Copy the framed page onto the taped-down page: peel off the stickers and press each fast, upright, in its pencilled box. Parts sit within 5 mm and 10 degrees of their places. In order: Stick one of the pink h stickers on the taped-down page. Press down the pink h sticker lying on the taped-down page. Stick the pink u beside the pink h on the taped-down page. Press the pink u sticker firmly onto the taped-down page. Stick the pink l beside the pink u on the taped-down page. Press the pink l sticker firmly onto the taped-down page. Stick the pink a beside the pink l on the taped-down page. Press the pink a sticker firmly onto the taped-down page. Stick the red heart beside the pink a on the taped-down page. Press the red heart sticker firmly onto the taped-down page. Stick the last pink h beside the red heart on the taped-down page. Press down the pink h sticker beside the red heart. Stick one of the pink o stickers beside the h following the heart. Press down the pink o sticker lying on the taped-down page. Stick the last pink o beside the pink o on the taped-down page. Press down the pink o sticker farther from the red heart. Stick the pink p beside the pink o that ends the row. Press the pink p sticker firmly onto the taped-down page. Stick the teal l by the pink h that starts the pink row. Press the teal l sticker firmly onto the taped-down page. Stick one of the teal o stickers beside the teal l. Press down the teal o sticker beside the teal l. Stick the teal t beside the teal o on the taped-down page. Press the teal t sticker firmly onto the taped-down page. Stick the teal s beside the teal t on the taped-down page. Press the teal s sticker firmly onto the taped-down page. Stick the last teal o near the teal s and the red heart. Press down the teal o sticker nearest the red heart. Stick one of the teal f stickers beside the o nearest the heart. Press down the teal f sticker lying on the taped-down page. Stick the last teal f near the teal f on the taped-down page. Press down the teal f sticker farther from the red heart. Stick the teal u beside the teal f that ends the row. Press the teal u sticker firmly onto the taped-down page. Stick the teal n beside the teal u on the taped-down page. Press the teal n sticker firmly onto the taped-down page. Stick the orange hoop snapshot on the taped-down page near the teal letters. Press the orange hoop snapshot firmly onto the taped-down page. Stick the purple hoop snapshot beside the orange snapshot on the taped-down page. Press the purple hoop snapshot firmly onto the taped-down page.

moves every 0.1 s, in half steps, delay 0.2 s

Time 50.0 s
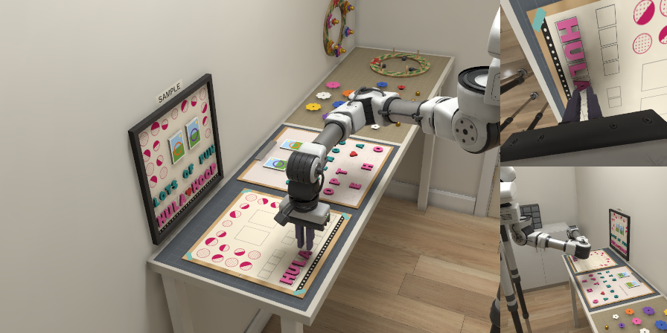C533 R517730505500600501411500546013e565677581

R542496601
R544500603e612492542
R545500605e614494533
R545500605
R545500605
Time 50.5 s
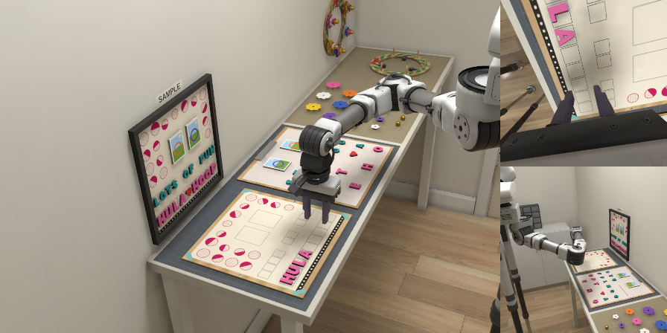C533 R526727528500600500411500546038e589674593

R545498605
R543500605e601490501
R543500605e598492496
R544500603e590490491
R545500605e582484489
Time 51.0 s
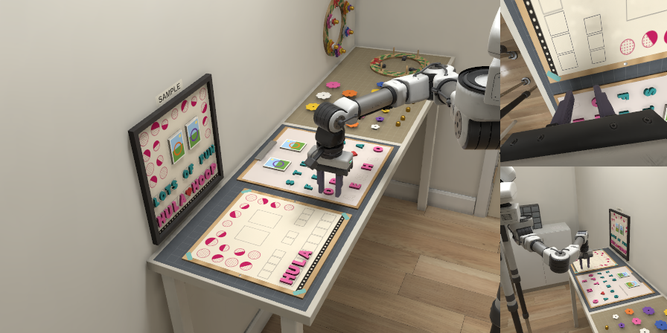C533 R537727555500600500411500546038e618671597

R545500605e575486487
R545500605e564488485
R543500605e556488485
R543500605e546492485
R544500603500502498500
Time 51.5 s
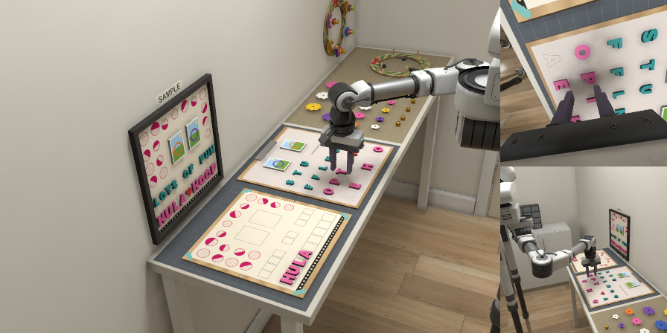C533 R549727582500600500411500546038e639668594

R543502597
R537504588500500500500
R528506567
R519506547
R509504522
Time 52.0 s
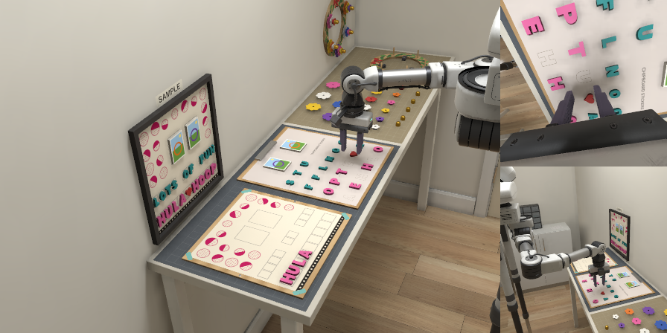C533 R559728608500600500412500547038e648666591

R504502507
hold
hold
R498516499
R498530500
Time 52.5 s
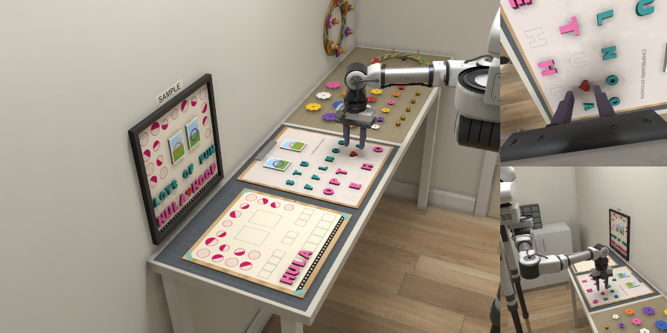C533 R562729614500600500411500547038e649665590

R498534500
R500526500
R500518498
R500510500
hold
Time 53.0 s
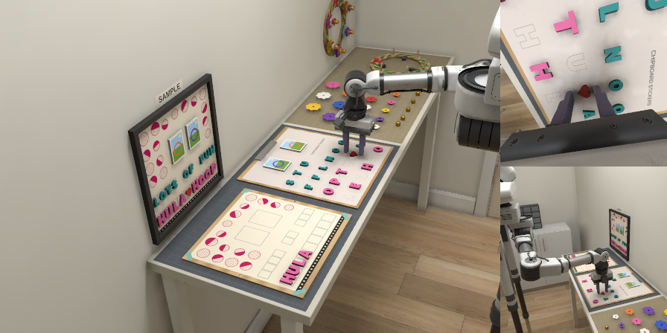C533 R562735614500600500411500547038e649668590

hold
R500500500500500500480
hold
hold
hold
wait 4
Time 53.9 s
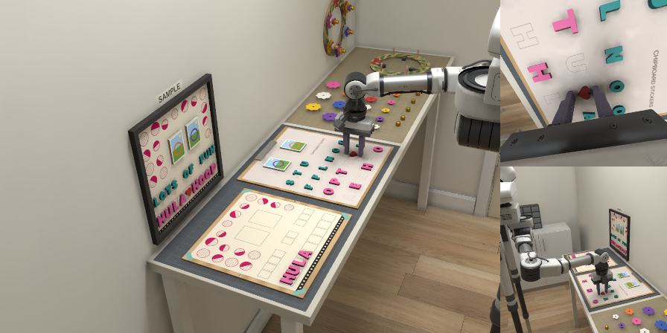C533 R562736614500600500412500547027e649669590

R500498500
R500490500500500500494e500500500
R500478498e502498500
R495470487
R487466472
R477472446
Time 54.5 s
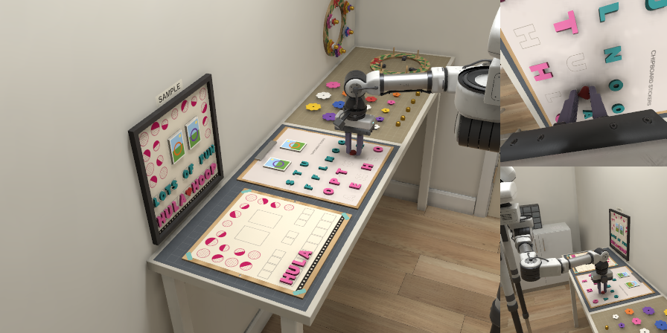C533 R562734614500600500412500547022e649669590

R468478423
R459488405
R456496397500500500500
R454502392e456512514
R454502392e446518515
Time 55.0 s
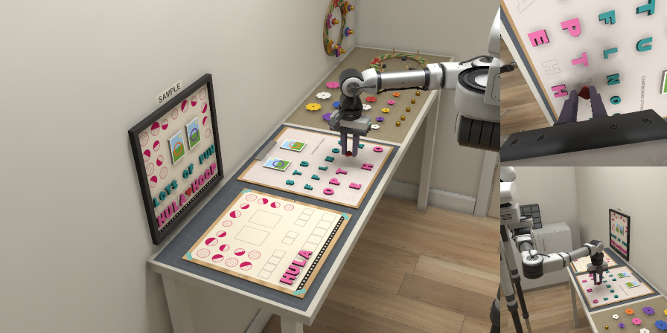C533 R555727599500600500412500547022e646666592

R454500392e438520514
R454500392
R454500392
R456502391
R454502392
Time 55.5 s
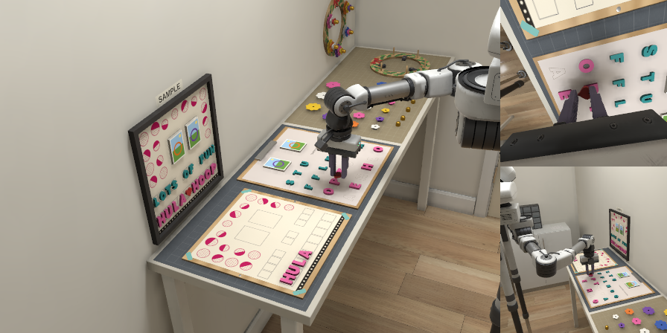C533 R544727571500600501412500547022e631669596

R454500392e397518499
R455500393e393520492
R457500393e390518485
R454500392e383514476
R454502392e384514467
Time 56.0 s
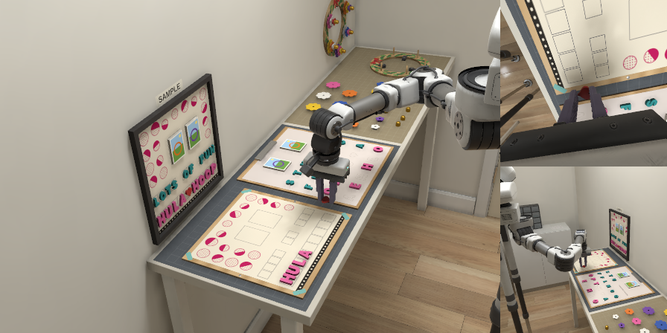C533 R532727543501600500412500547022e605673596

R458504399e392512461
R462506408e404512459
R471506429e431510467
R481508453e455508475
R491504478e478506485
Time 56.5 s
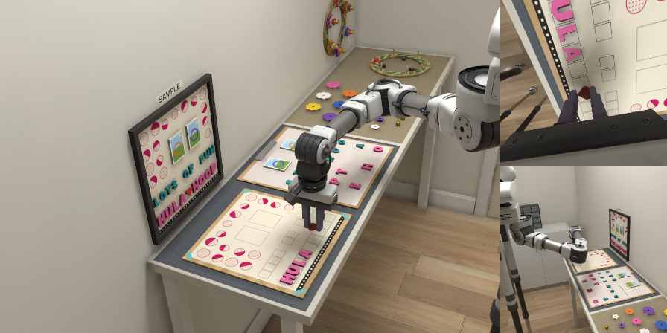C533 R522728516501600501411501546022e576676588

R496502493e492504494
hold
hold
R500514500
R502528500500500502500
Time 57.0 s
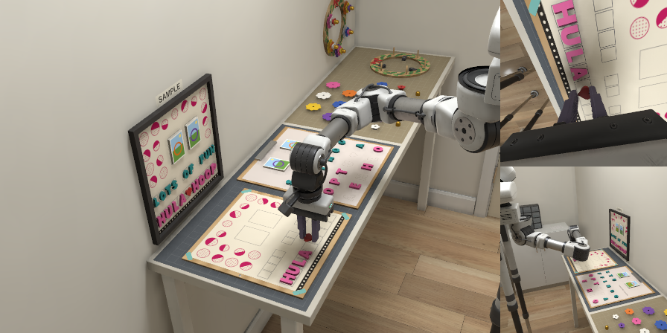C533 R519729510501600500411500547022e570677584

R502530500
R500524500
R500516500
R500510500
R500506500
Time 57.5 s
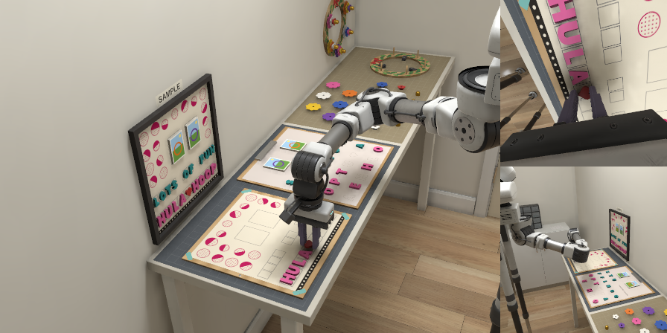C533 R519735510500600500412500547022e571679584

R500504500
R500504500
R500506500500500500510
R500506500500500500509
hold
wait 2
